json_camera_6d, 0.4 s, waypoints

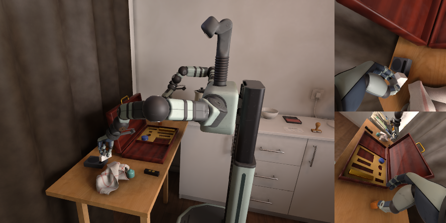R -1 -45 1502, -1 94 35, -76 22 -61, 40, tips 13 13 104, 20 65 106, 5 66 105, -8 34 55. L -298 204 1010, -12 98 18, 83 19 -52, 14, tips 13 -25 104, 20 -50 106, 5 -51 105, -8 -34 48. Base. Camera 637, 1 -94 -34
{"right": {"position": [-0.001, -0.045, 1.502], "rotation": [0.646, 0.269, -0.714, -0.763, 0.217, -0.609], "gripper": 0.040, "thumb": [0.013, 0.013, 0.104], "index": [0.020, 0.065, 0.106], "middle": [0.005, 0.066, 0.105], "ring": [-0.008, 0.034, 0.055]}, "left": {"position": [-0.298, 0.204, 1.010], "rotation": [0.540, -0.087, 0.837, 0.834, 0.194, -0.517], "gripper": 0.014, "thumb": [0.013, -0.025, 0.104], "index": [0.020, -0.050, 0.106], "middle": [0.005, -0.051, 0.105], "ring": [-0.008, -0.034, 0.048]}, "base": [0.000, 0.000, 0.000]}

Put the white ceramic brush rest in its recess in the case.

{"right": {"position": [0.000, -0.045, 1.502], "rotation": [0.646, 0.269, -0.714, -0.763, 0.216, -0.609], "gripper": 0.040, "thumb": [0.013, 0.013, 0.104], "index": [0.020, 0.065, 0.106], "middle": [0.005, 0.066, 0.105], "ring": [-0.008, 0.034, 0.055]}, "left": {"position": [-0.216, 0.184, 1.066], "rotation": [0.732, -0.035, 0.680, 0.665, 0.255, -0.703], "gripper": 0.000, "thumb": [0.014, -0.036, 0.101], "index": [0.019, -0.043, 0.103], "middle": [0.005, -0.047, 0.103], "ring": [-0.008, -0.035, 0.047]}, "base": [0.000, 0.000, 0.000]}
